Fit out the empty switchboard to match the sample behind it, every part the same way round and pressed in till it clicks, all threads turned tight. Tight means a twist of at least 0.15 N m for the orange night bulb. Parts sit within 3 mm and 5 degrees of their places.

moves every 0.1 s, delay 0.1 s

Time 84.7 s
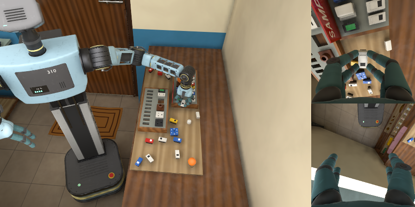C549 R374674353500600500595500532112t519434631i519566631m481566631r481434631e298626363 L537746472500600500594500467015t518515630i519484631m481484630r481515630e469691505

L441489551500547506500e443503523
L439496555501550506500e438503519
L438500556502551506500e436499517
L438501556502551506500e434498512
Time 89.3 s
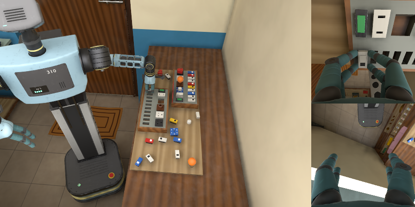C549 R373674353500600500595500532112t519434631i519566631m481566631r481434631e298626363 L489763510499600501494501400022t518519630i519480631m481480631r481518630e414698506

Lt500506501i500495500m500495500r500506500
hold
L499497500
L499490501499500499500
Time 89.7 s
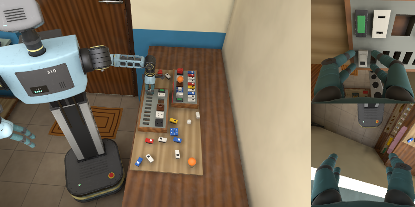C549 R373674353500600500595500532112t519434631i519566631m481566631r481434631e298626363 L489763510499600501494501400035t518526631i519474631m481475631r481525631e414698506

L499487501t500488500i500512500m500511500r500489500
hold
Lt500488500i500512500m500511500r500489500
L500501500499500500500i500505500m500504500r500496500
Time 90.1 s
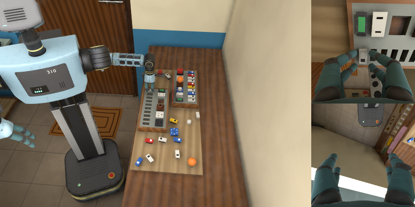C549 R373674353500600500595500532112t519434631i519566631m481566631r481434631e298626363 L489759510500600501494501400020t518518631i519482631m481481631r481519631e413697506

Li500504500m500504500r500496500
L500503500t500497499i500505499m500504499r500496499
Lt500490495i500516493m500515494r500485494
L500503501t500497499i500504499m500503499r500497499
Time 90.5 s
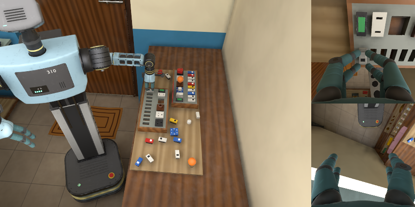C549 R373674353500600500595500532112t519434631i519566631m481566631r481434631e298626363 L489759510500600500494500400007t518512631i519488631m481487631r481513631e413697506

L500506501t500493497i500510495m500510496r500490496
L500513500t500504502i500495502m500496503r500504503e501506495
L500516500i500495502
L500516500
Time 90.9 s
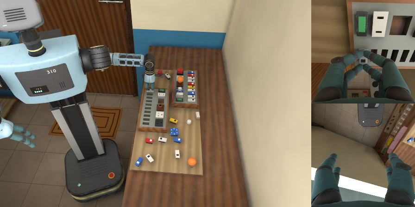C549 R373674353500600500595500532112t519434631i519566631m481566631r481434631e298626363 L489761511500600500494500400000t518507629i519494629m481493629r481507629e413698506

L500516500t500504502m500497501r500505502
Lt501505502m500497501r500506503
Lt501507503m500497501r500508504
Lt501508504i500498501r500509504
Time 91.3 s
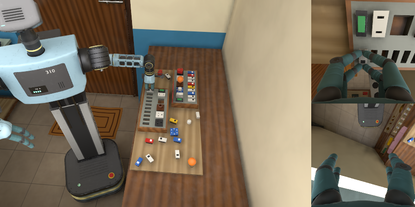C549 R372674353500600500595500532112t519434631i519566631m481566631r481434631e298626362 L489762510501600500494500400001t518507629i519490630m481491630r481506628e414698505

Lm500496502r500510505
Lt501509504r500511505
Lt501510505r500512505
L500508501t501517505i500492501m500490502r500518505
L500496500t501518505i500491501m500489502r500520505
L504488493500501501500t501528503i500486500m500481501r500530504
L512481481t500520500i500489500m500488500r500521501
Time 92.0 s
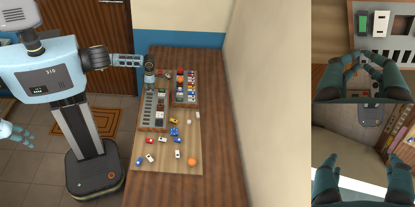C549 R373674353500600500595500532112t519434631i519566631m481566631r481434631e298626363 L489762511500600500494500400020t519520633i519483631m481483632r481519632e413698506

L523480465500503500500t500504498m500493499r500506499e523506503
L535486450500504500500t499495498r500496498e539514500
L544493438500505500500e551520496
L547497430500505500500e558522491
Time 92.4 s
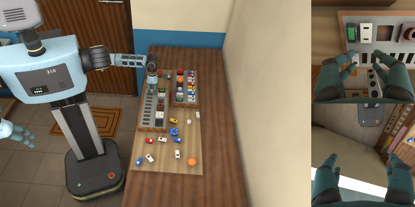C549 R373674353500600500595500532112t519434631i519566631m481566631r481434631e298626363 L496756500500600500491500400038t519528631i519474631m481474631r481529632e423701507

L542499424500505500500e558522485
L535499419500504500500e558516484
L525499416500504499500r500499500e556506488
L515500414500504499500e555499490
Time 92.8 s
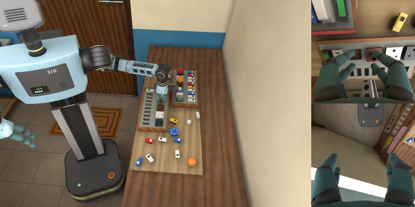C549 R373674353500600500595500532112t519434631i519566631m481566631r481434631e298626363 L509755479499600500487500401037t518527631i519474631m481473631r481527631e437706504

L505500413499505500500e554494490
L495501413499505500500e551495485
L487502413499505500500e552493481
L482505413499505500500
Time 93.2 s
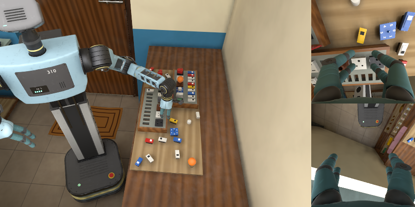C549 R373674353500600500595500532112t519434631i519566631m481566631r481434631e298626363 L513755448500600501481501402037t518527631i519474631m481473631r481526631e459705499

L483509424499505500500
L488515441498504500500
L493516462
L496512480
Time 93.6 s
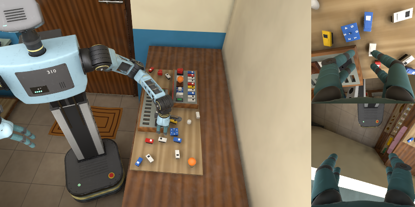C549 R373674353500600500595500532112t519434631i519566631m481566631r481434631e298626363 L509758425500600502476502403037t518527631i519474631m481473631r481526631e470706489

hold
L498503497
hold
hold
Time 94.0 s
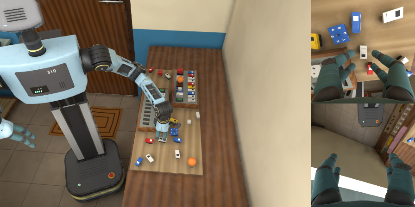C549 R373674353500600500595500532112t519434631i519566631m481566631r481434631e298626363 L508760422500600500476500403037t518527631i519474631m481473631r481526631e470707488

hold
L500517500
L500532499
L500535499
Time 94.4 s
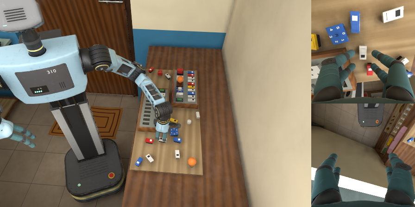C549 R373674353500600500595500532112t519434631i519566631m481566631r481434631e298626363 L508762422500600500476500403037t518527631i519474631m481473631r481526631e470707488

L500527500
L499516500
Lt500495500i500507500m500506500r500494500
Lt500489500i500512500m500512500r500488500
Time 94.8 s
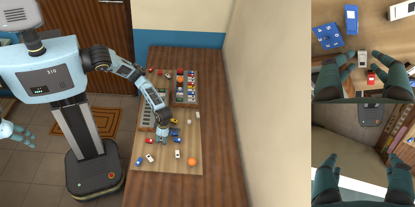C549 R373674353500600500595500532112t519434631i519566631m481566631r481434631e298626363 L508771421500600500476500403035t518526631i519475631m481474631r481525631e469708487

L500500501500500500500t500489500m500512500
Lt500496499i500507498m500507498r500493498
Lt500486494i500523489m500522490r500478490
Lt500475487i500538476m500537477r500463477
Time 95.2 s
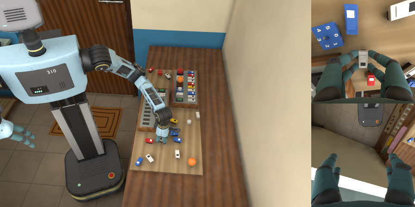C549 R373674353500600500595500532112t519434631i519566631m481566631r481434631e298626363 L508771421500600500476500403019t518518631i519483631m481483631r481517631e469708487

Lt500470482i500543467m500543468r500456467
Lr500457468
Li500543467
L499498500t501472484
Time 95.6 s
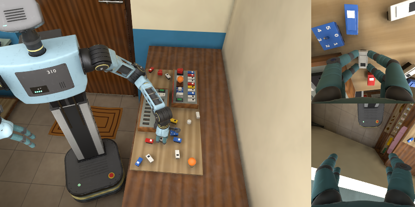C549 R373674353500600500595500532112t519434631i519566631m481566631r481434631e298626363 L509771421500600500476500403015t518516629i519485630m481484630r481515630e470708487

L499486502e499499502
L500470506e500496507
L501456519501499500500e498491515
L503448534502498501500e500481527
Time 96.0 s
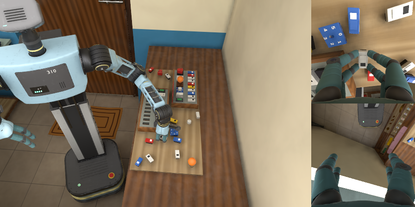C549 R373674353500600500595500532112t519434631i519566631m481566631r481434631e298626363 L509763423500600500476500403015t519515629i519485630m481484630r481515630e469707489

L506455552503496501500e496474537
L509467565504496502500e487474540
L510481575504496502500e477478539
L509490580504496502500e466485534
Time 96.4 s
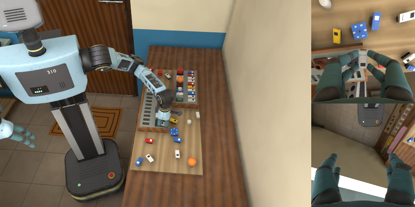C549 R373674353500600500595500532112t519434631i519566631m481566631r481434631e298626363 L511751441499600502480502402015t519515629i519485630m481484630r481515630e465700500

L503496583504495501500e458488532
L495499584504495501500e454487530
L485500584505495501500e448487527
L478500582505496501500e442494519
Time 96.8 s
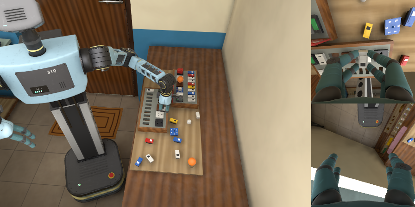C549 R373674353500600500595500532112t519434631i519566631m481566631r481434631e298626363 L510750466497600505485505401015t519515629i519485630m481484630r481515630e451696510

L470501579505496501500e437496512
L463503576504495502500e434499504
L456508571504495502500e433499498
L453515565504495502500e434504489
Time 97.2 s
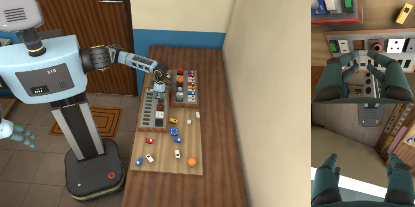C549 R373674353500600500595500532112t519434631i519566631m481566631r481434631e298626363 L501750487496600508489508401015t519515629i519485630m481484630r481515630e436695512

L460522549504496502500e449507486
L472526532e467507487
L484522517
hold
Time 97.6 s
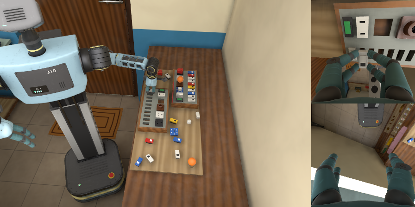C549 R373674353500600500595500532112t519434631i519566631m481566631r481434631e298626363 L490756502494599511493510401015t519515629i519485630m481484630r481515630e419697509

hold
hold
L499502501
hold
hold
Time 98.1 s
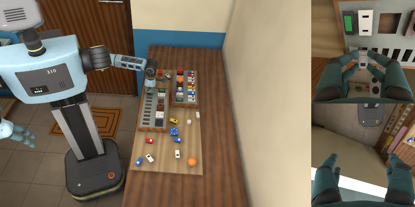C549 R373674353500600500595500532112t519434631i519566631m481566631r481434631e298626363 L488758503493599512493511401015t519515629i519485630m481484630r481515630e417697508

L500504500
L500508500t499473485m501543468
L500509500
L500509500
L501506498
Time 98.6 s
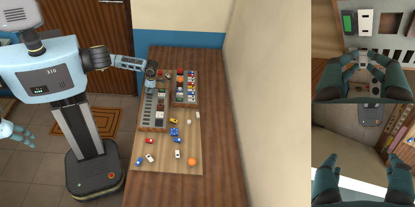C549 R373674353500600500595500532112t519434631i519566631m481566631r481434631e298626363 L488760503493599512493511401015t518516629i519485630m481484630r481515630e417698508

L502504497500500499500
L502503498497500498500
L500502500494500496500
L499503502491500495500
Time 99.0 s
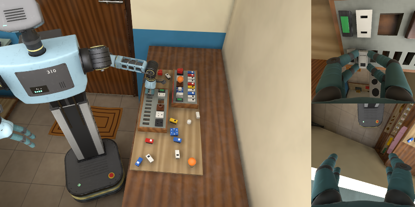C549 R373674353500600500595500532112t519434631i519566631m481566631r481434631e298626363 L489761502494599510493510401015t518516629i519485630m481484630r481515630e417698507

L498503503491500495500
L499503503493500496500
L499504502
hold
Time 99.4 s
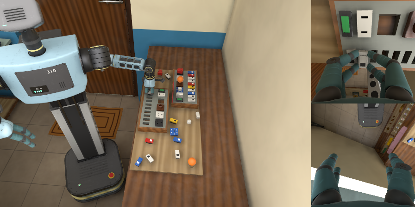C549 R373674353500600500595500532112t519434631i519566631m481566631r481434631e298626363 L489762503499600502493502400015t518516629i519485630m481484630r481515630e414698506

hold
hold
L500501500
L500500500t501479490i500535478m500535478r500465478
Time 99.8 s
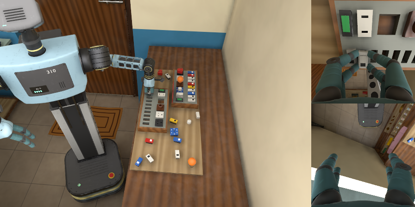C549 R373674353500600500595500532112t519434631i519566631m481566631r481434631e298626363 L488762503500600501493501400015t518516629i519485630m481484630r481515630e413697506

L500499500t500492498i500513495m500513495r500487495
Lt500501500i500499500m500499500r500501500
Lt500503500i500497500m500497500r500503500
Lt500505500i500495500m500495500r500505500
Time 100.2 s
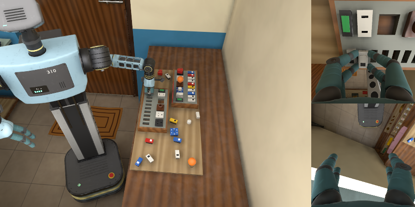C549 R373674353500600500595500532112t519434631i519566631m481566631r481434631e298626363 L488762503500600501493501400017t518517630i519483631m481483630r481516630e413697506

Lt500507500i500492500m500493500r500508500
Lt500507501m500493500
Lt500504501i500492500m500492500
L500500502i500492501m500492501
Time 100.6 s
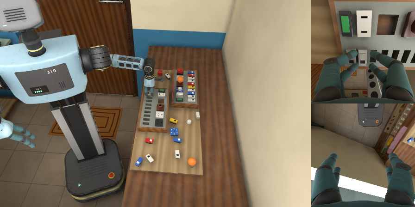C549 R373674353500600500595500532112t519434631i519566631m481566631r481434631e298626363 L488761503500600501493501400029t518524630i519479630m481479630r481523631e413697506

L500494502i500492501m500492501e499501499
L500489502499500500500t501495500i500502501m500502501r500495500e497503497
L499490500t501489500i500511500m500511500r500489500e497504496
Lt500489500m500511500r500489500
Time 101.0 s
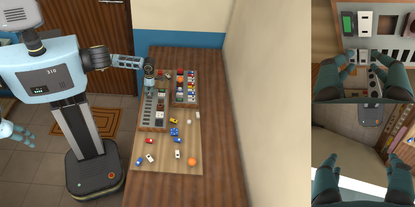C549 R373674353500600500595500532112t519434631i519566631m481566631r481434631e298626363 L489760503500600501493501400036t518525631i519473631m481472631r481525631e413697506

L499499500t500490500i500512500m500512500r500489500
Lt500496500i500505500m500504500r500496500
L500503501t500497500i500504500m500504500r500496500
Li500503499m500504499r500497499
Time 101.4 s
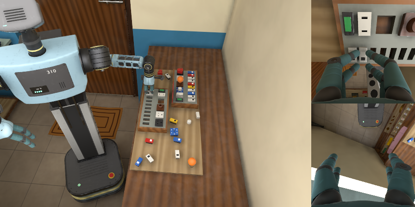C549 R373674353500600500595500532112t519434631i519566631m481566631r481434631e298626363 L488758503500600500493500400010t519512631i519486631m481485631r481513631e412698505

L500503500t500490496i500516493m500516493r500485493
L500504500t500497499i500505498m500505498r500496498
L500511500t500491496i500514494m500514494r500486494
L500518500t500503501i500497502m500497502r500503502
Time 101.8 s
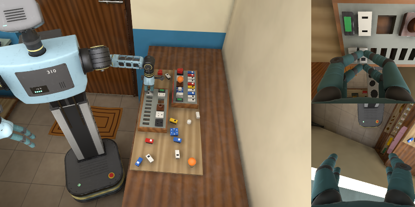C549 R373674353500600500595500532112t519434631i519566631m481566631r481434631e298626363 L488759503500600500493500400000t519507629i519494628m481493628r481506628e412698505

L500520500t500501501i500499501m500499501r500501501
L500517500t500504502i500495503m500496503r500505503
L500515500t500505503i500494503r500506503
Lt500506503i500494503r500508504
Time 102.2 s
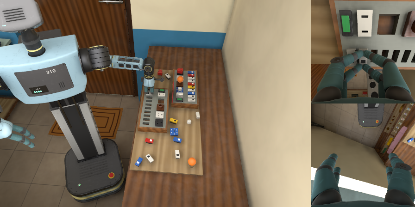C549 R373674353500600500595500532112t519434631i519566631m481566631r481434631e298626363 L488762503501600500493500400000t518507629i519494629m481491630r481505628e413699505

Lt500507504i500493504m500498501r500509504
Lt500508504i500492504r500510505
Li500491504m500497501r500511505
Lt500509504i500490504r500512505
Lt500510505i500489505m500497502r500514506
L500510501t500517505i500483505m500491502r500520506
L500498501t500514503i500481505m500490502r500522506
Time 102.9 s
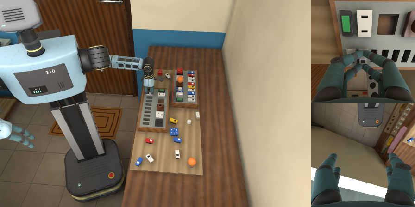C549 R372674353500600500595500532112t519434631i519566631m481566631r481434631e298626363 L488762503501600500493500400000t518509630i519493629m481490630r481506629e412699505

L504488496500497501500t500508498i500473504m500483501r500531504
L513482486500492500500t500506498i500472502m500486500r500537503e511505500
L523480472500487500500t500504498i500487499m500491499r500511499e524513497
L534486455500482500500i500500498m500497499r500497498e539523491
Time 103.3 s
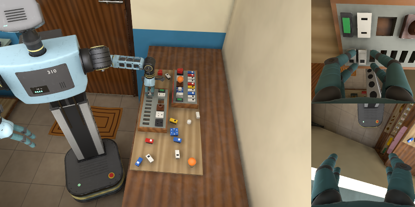C549 R373674353500600500595500532112t519434631i519566631m481566631r481434631e298626363 L490758501500600500497500400040t518525632i519469633m481475632r481535633e415700505

L540493441500479500500i500506499r500490499e549527487
L540497431500478500500i500506499r500492499e555522489
L535499424500479500500e556513493
L528499420500480500500e558504496
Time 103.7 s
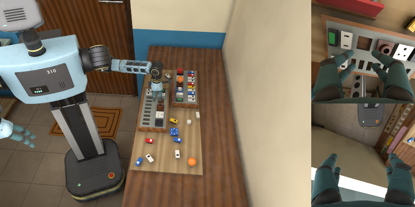C549 R373674353500600500595500532112t519434631i519566631m481566631r481434631e298626363 L503756483500600500519500402038t518526631i519472631m481474631r481528632e431707502

L519500418500482500500e558499496
L512500416499483499500e559495494
L503501415499484499500e559493491
L495501415499484500500e558492486
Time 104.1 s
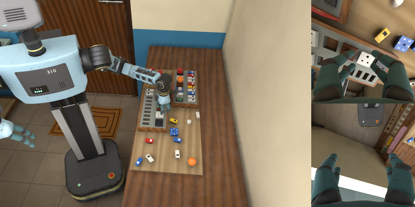C549 R373674353500600500595500532112t519434631i519566631m481566631r481434631e298626363 L510755457500600501538501408037t518526631i519474631m481474631r481526631e450707501

L487501416499484500500e557492479
L480501418499483500500e551496471
L473501420499483500500e547497466
L467501422498482500500e541500460
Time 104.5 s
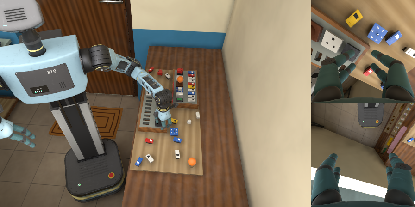C549 R373674353500600500595500532112t519434631i519566631m481566631r481434631e298626363 L508755434500600501552501415037t518526631i519474631m481474631r481526631e464705496

L460500425498481501500e537500456
L454500428498480501500e532501452
L447501434498478501500e525502451
L441503441499475501500e517504451
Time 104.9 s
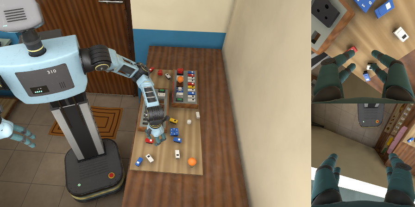C549 R373674353500600500595500532112t519434631i519566631m481566631r481434631e298626363 L495755406501600501570500429037t518526631i519474631m481474631r481526631e479705478

L443508450499475501500e511504455
L456514461499479501500e504506463
L471516472498486501500e499507474
L484513484498492501500
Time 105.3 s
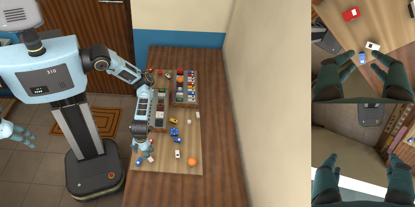C549 R373674353500600500595500532112t519434631i519566631m481566631r481434631e298626363 L480758391501600502586500449037t518526631i519474631m481474631r481526631e482707465

hold
hold
hold
hold
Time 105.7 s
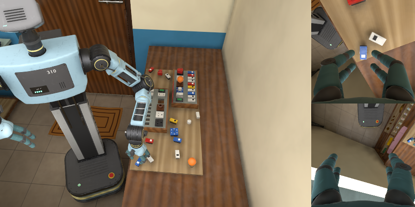C549 R373674353500600500595500532112t519434631i519566631m481566631r481434631e298626363 L477760388500600500588500453037t518526631i519474631m481474631r481526631e481708464

hold
L500517500
L500532499
L500535500
